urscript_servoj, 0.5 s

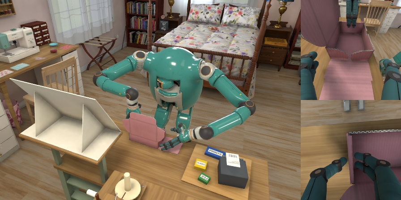R joints 92 51 -63 107 82 -93 -14, 472 -94 51, 0 2 -100, 3 100 2, 16, tips 0 -18 145, 12 16 146, -12 16 146. L joints 57 68 -45 100 130 -51 13, 474 118 45, -2 -88 -47, -100 2 0, 126, tips 0 83 141, 12 -82 142, -12 -82 142. Torso joints 403. Base. Camera 1393 394 884, -79 -33 -52, -39 92 1
servoj([1.6143, 0.8843, -1.0988, 1.8640, 1.4273, -1.6190, -0.2372]) # right
rq_move(222) # right
set_thumb([0.000, -0.018, 0.145]) # right
set_index([0.012, 0.016, 0.146]) # right
set_middle([-0.012, 0.016, 0.146]) # right
servoj([1.0005, 1.1942, -0.7794, 1.7532, 2.2771, -0.8884, 0.2314]) # left
rq_move(0) # left
set_thumb([0.000, 0.083, 0.141]) # left
set_index([0.012, -0.082, 0.142]) # left
set_middle([-0.012, -0.082, 0.142]) # left
set_torso([0.403])
set_base([0.000, 0.000, 0.0000])

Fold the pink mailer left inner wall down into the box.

servoj([1.6143, 0.8857, -1.0965, 1.8653, 1.4313, -1.6206, -0.2373]) # right
rq_move(218) # right
set_thumb([0.000, -0.018, 0.146]) # right
set_index([0.012, 0.017, 0.147]) # right
servoj([0.9887, 1.2115, -0.7590, 1.7448, 2.2976, -0.9137, 0.2151]) # left
set_thumb([0.000, 0.082, 0.141]) # left
set_middle([-0.012, -0.081, 0.142]) # left
set_base([0.000, 0.000, 0.0002])
